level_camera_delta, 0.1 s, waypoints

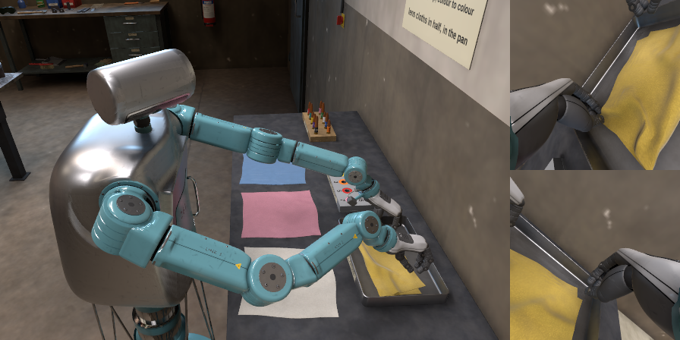R 391 769 754, 29 96 1, 96 -30 2, 4, tips 15 37 125, 21 56 125, 4 56 125. L 382 826 966, 2 100 0, -96 2 28, 0, tips 15 -40 124, 21 -56 125, 4 -55 125. Base. Camera 846, -1 52 85, 100 3 0

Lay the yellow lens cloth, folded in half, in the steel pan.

R500501500500500500500t500500500i500500500m500500500 L499485500499499500505t500505501i500497501m500496501 B500500500
